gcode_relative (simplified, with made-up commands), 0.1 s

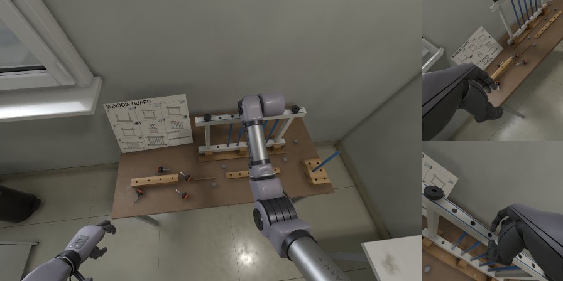R 689 -208 367, 3 1 -100, 100 3 3, 8, tips 15 30 109, 22 63 110, 5 44 74, -11 40 66, -27 38 60. L 288 345 263, 0 -1 -100, -97 26 0, 41, tips 15 -19 124, 23 -74 125, 5 -75 126, -11 -40 66, -27 -38 59. Base. Head -6 60. Camera 226 -7 990, 50 -6 -87, -11 -99 0

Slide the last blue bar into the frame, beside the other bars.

T1 G91 G1 X-10.5 Y-20.3 Z-1.5 A0.0 B0.2 C0.7 S7.8
T2 G91 G1 X0.0 Y0.0 Z0.0 A0.0 B0.0 C0.0 S40.7
